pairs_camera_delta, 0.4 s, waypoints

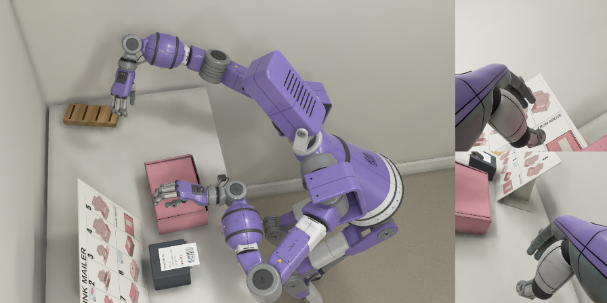R -342 -151 1935, -2 67 74, -33 69 -64, 44, tips 15 17 124, 21 77 125, 4 76 125, -12 77 122. L -198 148 1710, -84 42 35, 53 50 68, 44, tips 15 -17 124, 21 -76 125, 4 -76 125, -13 -77 122. Base. Camera 1559, 1 -65 -76

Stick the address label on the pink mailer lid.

R: position x=+1 y=+0 z=-1 rotation rx=+0.0 ry=+0.0 rz=+0.0 grip=+1 thumb thumb_x=+0 thumb_y=+0 thumb_z=+0 index index_x=+0 index_y=+0 index_z=+0 middle middle_x=+0 middle_y=+0 middle_z=+0 ring ring_x=+0 ring_y=+0 ring_z=+0 | L: position x=+2 y=+0 z=-1 rotation rx=+0.0 ry=-0.1 rz=+0.1 grip=+1 thumb thumb_x=+0 thumb_y=+0 thumb_z=+0 index index_x=+0 index_y=+0 index_z=+0 middle middle_x=+0 middle_y=+0 middle_z=+1 ring ring_x=+0 ring_y=+0 ring_z=+0 | base forward=-41 left=+33 turn_left=+1.5
